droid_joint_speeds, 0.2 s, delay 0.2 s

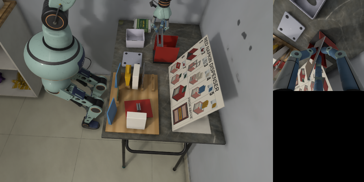R joints -12 22 93 -6 55 4, 492 94 186, 1 -5 -100, 98 19 0, 17, tips 0 -16 147, 15 8 147, -14 8 147. Torso joints 207. Base. Camera 373 -838 901, 1 57 -82, 100 5 4

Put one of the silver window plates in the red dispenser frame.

[0.26, -0.04, -0.07, 0.42, 0.14, -0.49, 0.88, 0.000, 0.000, 0.000, 0.000, 0.000, 0.000, 0.000, 0.000, 0.000, 0.000, 0.000, 0.000, 0.00]
